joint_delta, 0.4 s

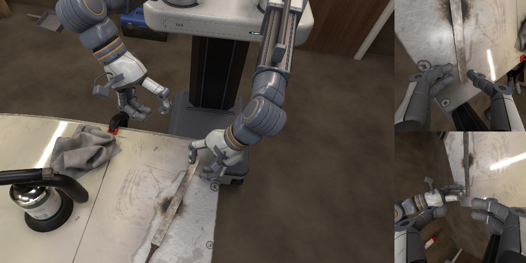R joints 13 101 116 36 -91 99, 627 -157 234, 26 54 -80, -23 -77 -60, 36, tips 0 -27 129, 12 26 131, -12 26 130. L joints -10 87 191 27 -83 72, 653 -46 81, 0 -46 -89, -42 -81 41, 25, tips 0 21 145, 12 -21 147, -12 -19 146. Torso joints 627. Camera 1012 -60 711, -60 0 -80, -9 99 6

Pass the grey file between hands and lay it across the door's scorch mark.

R500500500500500500501t500500500i500500500m500500500 L556528516597418465502t500501500i500500500m500498500
